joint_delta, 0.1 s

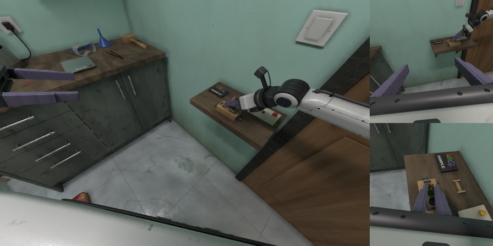R joints 78 45 -84 99 60 -45 -151, 627 -116 59, 61 39 -69, 55 -84 0, 18. L joints -28 58 62 112 121 -75 140, 401 401 235, 67 -65 -36, -69 -72 3, 128. Torso joints 332. Camera 144 14 437, 64 12 -76, 18 -98 0

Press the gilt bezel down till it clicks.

R488493491484499505495500 L501505496497500503501500
